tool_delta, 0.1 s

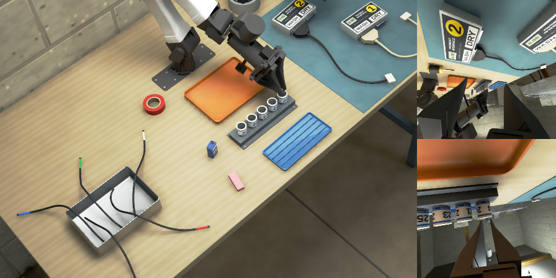R 50 1471 1196, 70 52 -49, 57 1 82, 16. L 160 1409 1484, -17 80 -57, 85 -17 -50, 75. Camera 1538, -8 81 58, 100 10 0

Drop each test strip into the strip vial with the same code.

R486500491500504500500
